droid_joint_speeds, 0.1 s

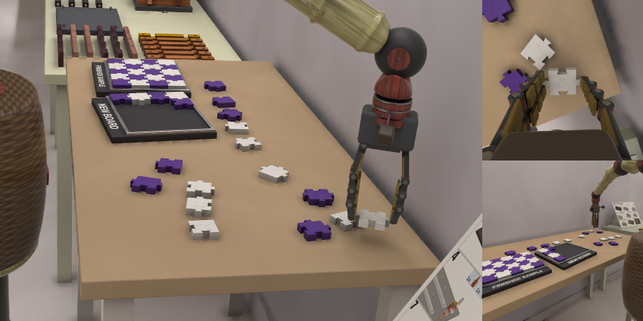R joints 33 58 13 45 0 63 -93, 715 -437 62, 0 0 -100, 87 -49 0, 58. Torso joints 269. Base. Camera 59 -1533 659, 32 86 -39, 95 -31 9

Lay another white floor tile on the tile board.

[-0.21, -0.73, 0.38, 0.78, 0.00, -0.46, 0.04, 0.59, 0.000, 0.000, 0.000, 0.00]
